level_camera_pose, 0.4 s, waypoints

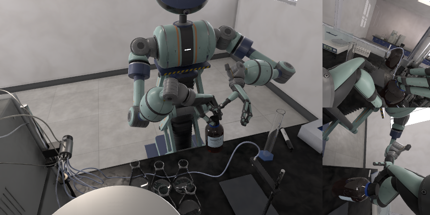R 174 550 638, 56 70 -44, 63 -1 78, 25, tips 15 26 124, 25 69 126, 7 64 125, -10 43 55. L 248 575 694, -62 58 -54, -66 0 75, 96, tips 15 12 123, 21 -106 124, 4 -106 125, -13 -107 122. Camera 1594, -4 60 80, 100 6 0
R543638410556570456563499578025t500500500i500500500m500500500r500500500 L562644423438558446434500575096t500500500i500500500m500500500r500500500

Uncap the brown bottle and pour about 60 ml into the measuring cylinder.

R546639411557570458559499580011t502526491i497483495m499491496r500499501 L562644424439558446434500575096
